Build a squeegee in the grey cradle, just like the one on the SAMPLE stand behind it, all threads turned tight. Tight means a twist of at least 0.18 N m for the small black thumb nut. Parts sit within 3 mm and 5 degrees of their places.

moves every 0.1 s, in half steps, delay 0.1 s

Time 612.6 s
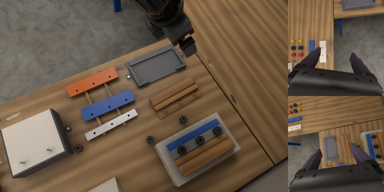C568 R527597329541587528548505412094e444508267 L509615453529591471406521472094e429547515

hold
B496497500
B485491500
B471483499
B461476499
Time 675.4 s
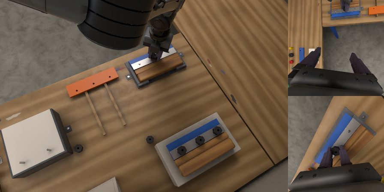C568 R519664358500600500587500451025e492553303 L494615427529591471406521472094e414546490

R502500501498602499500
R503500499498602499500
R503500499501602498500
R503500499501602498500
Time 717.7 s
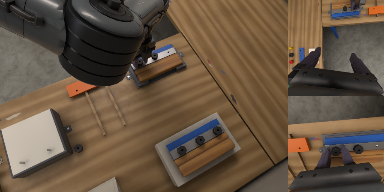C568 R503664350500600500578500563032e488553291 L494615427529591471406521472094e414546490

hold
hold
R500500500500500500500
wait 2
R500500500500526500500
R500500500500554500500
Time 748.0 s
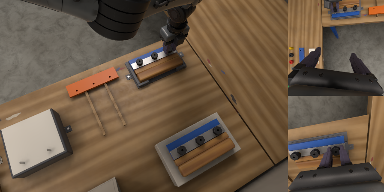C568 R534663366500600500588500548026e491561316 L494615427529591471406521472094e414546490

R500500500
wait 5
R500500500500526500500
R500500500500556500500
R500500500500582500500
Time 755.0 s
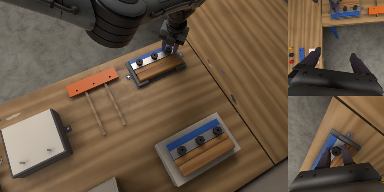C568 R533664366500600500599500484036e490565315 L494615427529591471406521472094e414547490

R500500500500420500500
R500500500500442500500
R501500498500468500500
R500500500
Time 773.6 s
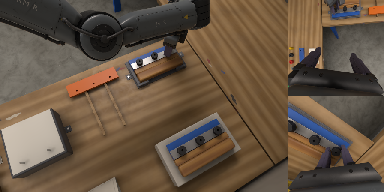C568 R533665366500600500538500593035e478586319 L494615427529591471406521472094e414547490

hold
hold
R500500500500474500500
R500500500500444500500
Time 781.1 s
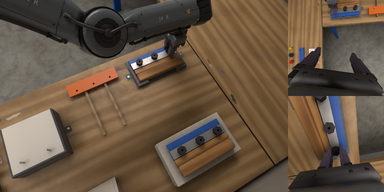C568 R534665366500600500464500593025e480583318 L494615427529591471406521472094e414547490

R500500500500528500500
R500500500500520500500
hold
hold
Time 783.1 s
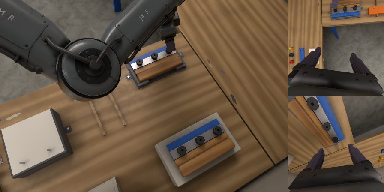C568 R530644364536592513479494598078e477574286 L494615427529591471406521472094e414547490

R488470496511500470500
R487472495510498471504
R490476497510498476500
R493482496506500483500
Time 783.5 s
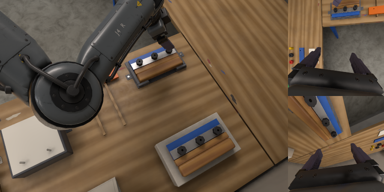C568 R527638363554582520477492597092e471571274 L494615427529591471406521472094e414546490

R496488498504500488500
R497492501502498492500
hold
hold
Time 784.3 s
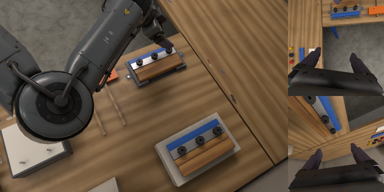C568 R526636363559578521476492597092e469570271 L494615427529591471406521472094e414546490

hold
hold
hold
hold
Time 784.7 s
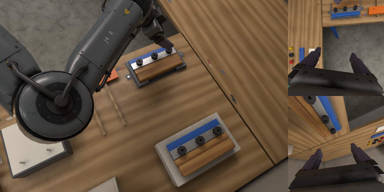C568 R526636363559578521476492597092e469570271 L494615427529591471406521472094e414546490

done
